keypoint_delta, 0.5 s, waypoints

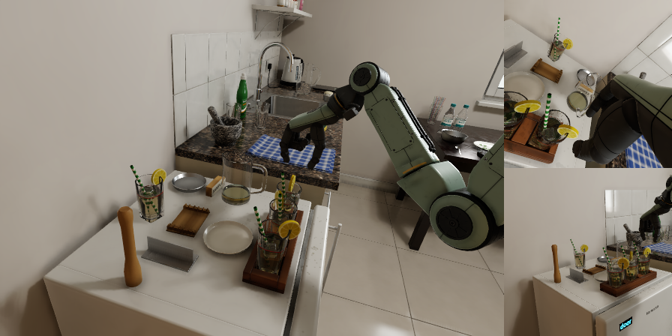R 158 331 724, 0 100 1, -89 0 45, 31, tips 19 22 149, 20 91 150, 8 52 90, -13 49 80. Camera 527, 4 45 89, 100 -9 0

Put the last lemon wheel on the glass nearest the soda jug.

R535439516505500496497500501t500500500i499500500m500500500r500500500
